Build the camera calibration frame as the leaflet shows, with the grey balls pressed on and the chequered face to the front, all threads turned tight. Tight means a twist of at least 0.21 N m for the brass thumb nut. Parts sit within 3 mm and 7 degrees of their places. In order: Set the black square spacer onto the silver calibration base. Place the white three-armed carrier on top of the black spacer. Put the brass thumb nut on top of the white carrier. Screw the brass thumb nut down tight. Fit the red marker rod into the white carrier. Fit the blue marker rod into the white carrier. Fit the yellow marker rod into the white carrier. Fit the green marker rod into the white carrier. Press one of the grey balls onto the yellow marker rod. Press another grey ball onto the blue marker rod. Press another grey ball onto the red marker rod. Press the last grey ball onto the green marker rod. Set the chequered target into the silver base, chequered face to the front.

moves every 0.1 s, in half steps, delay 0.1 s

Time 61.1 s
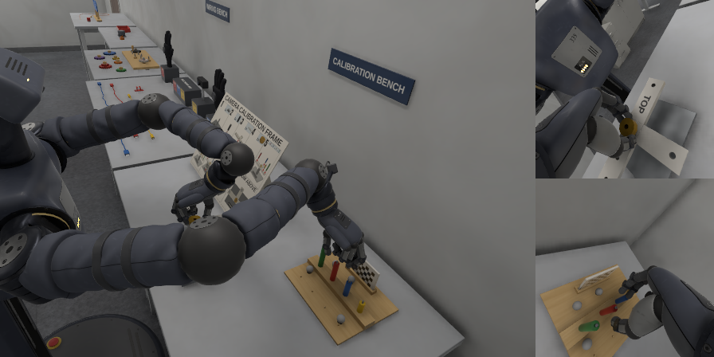C534 R555643390500600500586500450040t515520624i524575626m506575626r490540566l478539560e489587335 L466640411500600500600500504027t514475624i524434626m507433625r490457556l478458551e435592461

L500500500500412500500t501503500i500497500m500497500
L500500500500400500500t500504500i500496500m500496500e476518588
L500500500500394500500t500503500i499494500m500496500r500501502l500501501
L501500502499394498500i499496500m500498500r500502506l501502506e453492595
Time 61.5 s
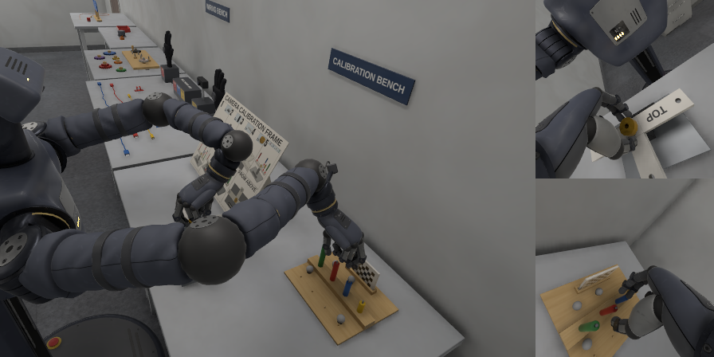C534 R555644390500600500586500450040t515520624i524575626m506575626r490540566l478539560e489587335 L466641411500600501574500567035t514478624i524429626m507428625r490457556l478459551e430596478

L498498501499394498500i500499500r500502504l500501504
L498498501498394499500r500502506l500501503e437458577
L498498501498394499500r500501505l501502503
L498498501500394500500l501501503e431416535
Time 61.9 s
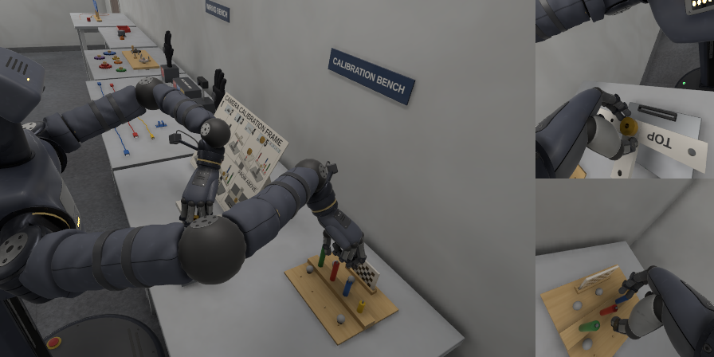C534 R555644390500600500586500450040t515520624i524575626m506575626r490540566l478539560e489587335 L466640411500600501505499600036t514479624i524428626m507428625r490460563l478461556e418587494

L498500499500396500500r500500502e431388500
L499500498499398498500r500500501l500500501
L499498496499402498500r500500501l500500501e429344402
L499498496500406500500l500500501e425338339
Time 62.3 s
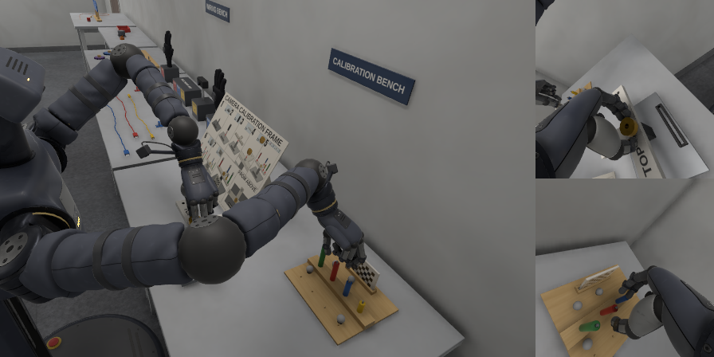C534 R555644390500600500586500450040t515520624i524575626m506575626r490540566l478539560e489587335 L466641411500600500436499576036t514479624i524428626m507428625r490460566l478461559e404560485

L499498498500408500500
L500498500499408498500e423408277
L501498502499406498500e434454290
L501500502499426498500
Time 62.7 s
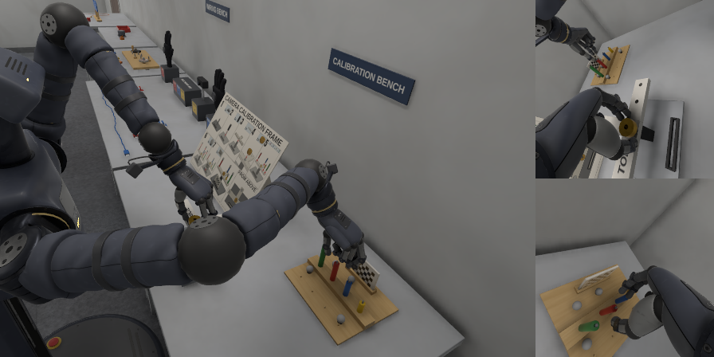C534 R555644390500600500586500450040t515520624i524575626m506575626r490540566l478539560e489587335 L466640411500600500402500519036t515479624i524428626m507428625r490460566l478461559e388539441

L502500501500464500500
L502500501500490500500
hold
hold
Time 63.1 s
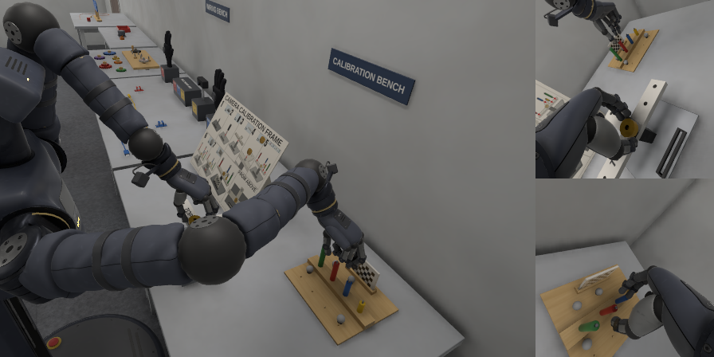C534 R555644390500600500586500450040t515520624i524575626m506575626r490540566l478539560e489587335 L466640412500600500400500502036t515479624i524428626m507428625r490460566l478461559e385539432

hold
hold
L500500500500502500500t500497500i500504500m499503500e505500515
L498500501500504500500t500490500i500506500m499505500
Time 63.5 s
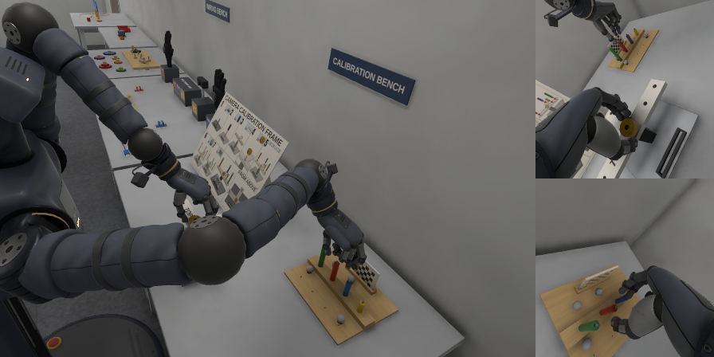C534 R555644390500600500586500450040t515520624i524575626m506575626r490540566l478539560e489587335 L466640411500600500400500503035t515478624i524429626m507428625r490460566l478461559e386539433

L498500501500508500500t500495500i500506500m500505500
L500500500500512500500t500501500i500506500m500505500
L502500499500520500500i500505500m500505500e518502555
L500500500500534500500t501494499i499503499m500501499
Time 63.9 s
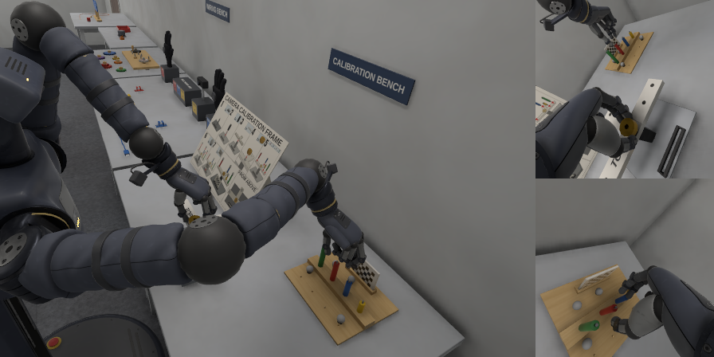C534 R555643390500600501586500450040t515520624i524575626m506575626r490540566l478539560e489587335 L466640411500600500401500512027t515477625i524435626m506435626r490460566l478461559e388539440

L498500499499558502500t501487497i499505498m500503498r500500498l501499499e551534666
L498500499501576502500t501482496i499507497m500505497r500500497l501499497
L501500502498582501500t502484496i499509497m500508497r500500497
L501498502498582499500t502486497i499508498m500507498r500500497l501500497
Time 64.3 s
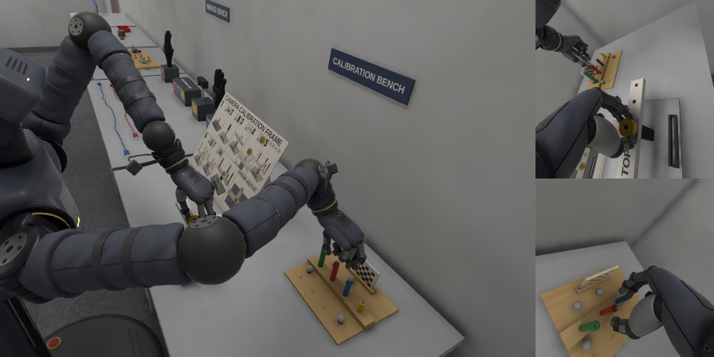C534 R555644391500600500586500450040t515520624i524575626m506575626r490540566l478539560e489587335 L466641411499600500419499559024t514474624i524435625m506435625r490460563l479460557e401554479

L501498502499584498500m500506498r500500497
L500500500500590500500t501485496i499509498m500506498r500500497l500500498e556644577
L500500500500594500500r500500497l500500498
L500500500500600500500t500485496i498510497l500500498e560608499
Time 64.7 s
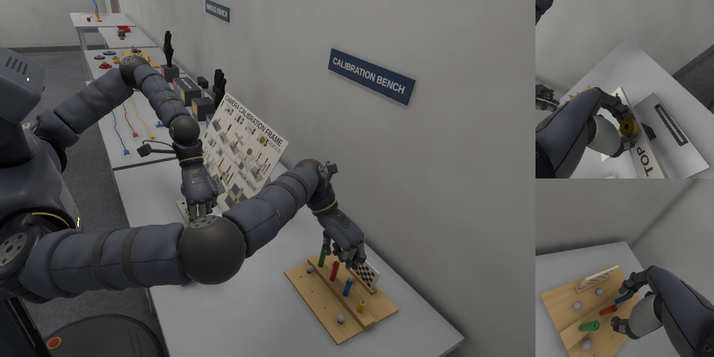C534 R555643390500600500586500450040t515520624i524575626m506575626r490540566l478539560e489587335 L466640411500600501470500595024t516473624i525434626m506435625r490460560l479460554e413584497

L500500500500606500500m500507497r500499497l500499498
L499500498501610502500e563562444
L499500498501610502500
L499500498500610500500r500499499l500499499e557518410
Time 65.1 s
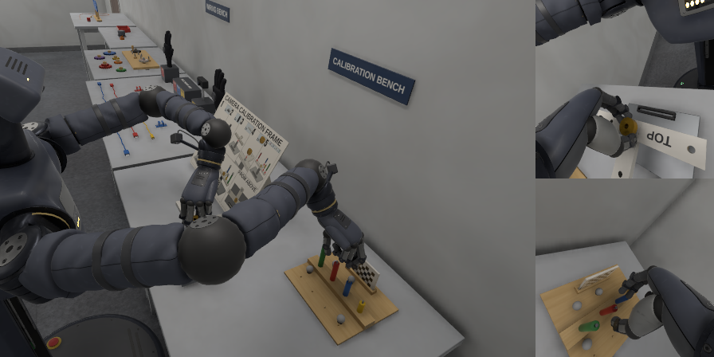C534 R555644390500600500586500450040t515520624i524575626m506575626r490540566l478539560e489587335 L466640411500600500546500589024t515473624i524434626m506434625r490459557l478459552e426599487

L499500498500608500500e550500402
L499500498502608499500
L499500498502606499500t500486496r499499499e530490405
L500500500502590499500e518476422
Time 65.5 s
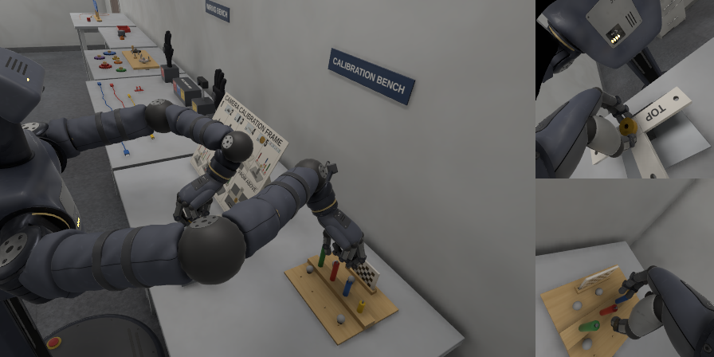C534 R555644390500600500586500450040t515520624i524575626m506575626r490540566l478539560e489587335 L466641411500600499596500530024t515473624i524434626m506434625r490458556l478459551e435599468

L500500500502568499500e505460440
L500498500502540499500
Le497480484
Lt499488497i499509498m500506498r500499500
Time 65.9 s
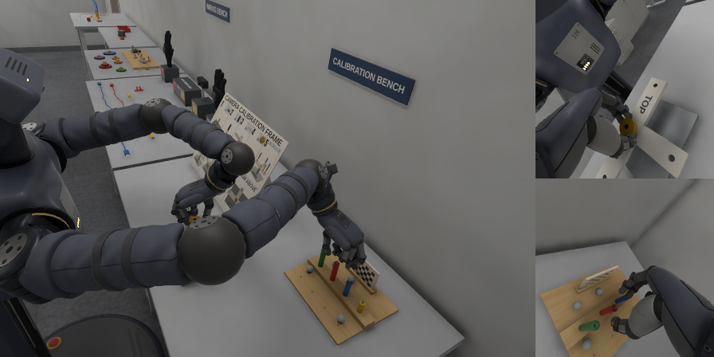C534 R555644390500600500586500450040t515520624i524575626m506575626r490540566l478539560e489587335 L466641411500600500600500497024t515473624i524434626m506434625r490458556l478459551e435594460

Lt500487497
L500500500500498500500t500489497i499507498m500505498
L500498500500492500500t500496499i499503499m500502499
L500498500500480500500t500501500i500499500m500499500r500501500
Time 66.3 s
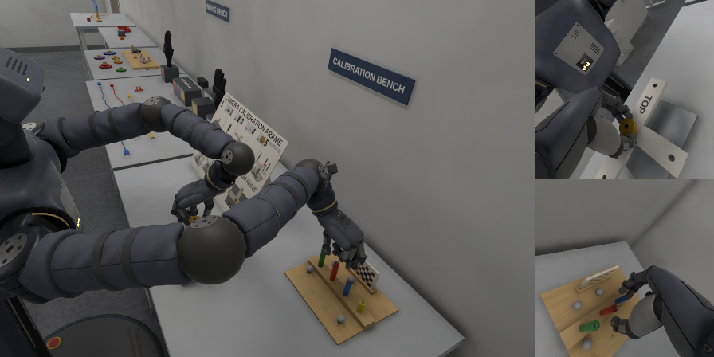C534 R555644390500600500586500450040t515520624i524575626m506575626r490540566l478539560e489587335 L466640411500600500600500500025t514473624i524434626m506434625r490457556l478459551e435593460

L500498500500456500500t500502500i500498500m500498500
L500498500500432500500t501503500i500497500m500497500
L498500501500410500500t501504500i500496500m500496500e481510577
L498500501500396500500i500496500r500501504l500501503e472522596
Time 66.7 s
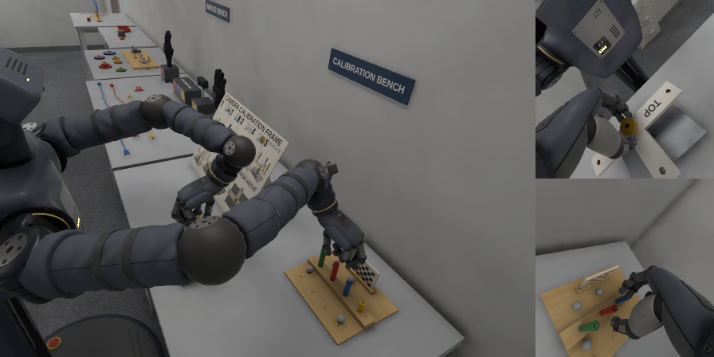C534 R555644390500600501586500450040t515520624i524575626m506575626r490540566l478539560e489587335 L466640411500600501590500544032t514477624i524431626m507430625r490458556l478459551e433594470

L499500502499390498500
L500498500498388499500m500499500r500503504l501502504
L500498500498386499500r500501505l501501504e438466585
L498498501500386500500l501501504
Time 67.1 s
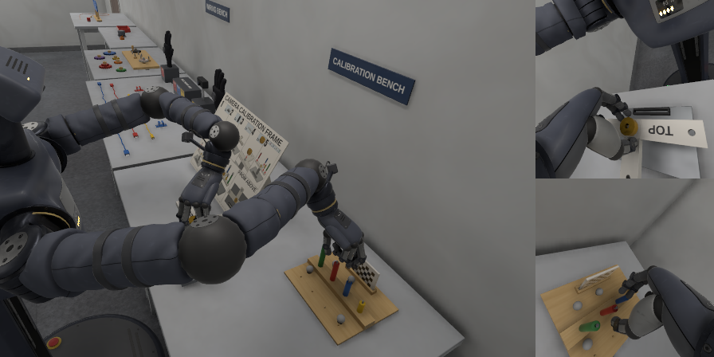C534 R555644390500600500586500450040t515520624i524575626m506575626r490540566l478539560e489587335 L466640411500600500528500596036t515479624i524428626m507428625r490461562l479461556e423593490

L498500501500390500500r500499503l500500504e430422546
L498500499499392498500r500500502l500500502
L499498498499398498500e432370474
L499498498499406498500r500500501
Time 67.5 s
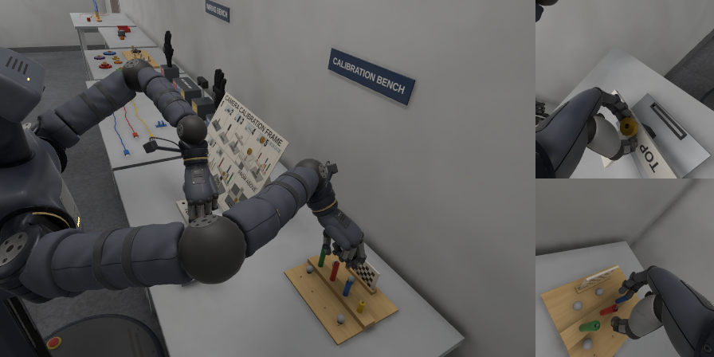C534 R555644390500600500586500450040t515520624i524575626m506575626r490540566l478539560e489587335 L466640411499600501452499588036t515479624i524428626m507428625r490460565l478461559e409572493

L499500496499412498500e432342370
L497500497500414500500
L498498501500414500500e428386298
L501498502500412500500e435430302
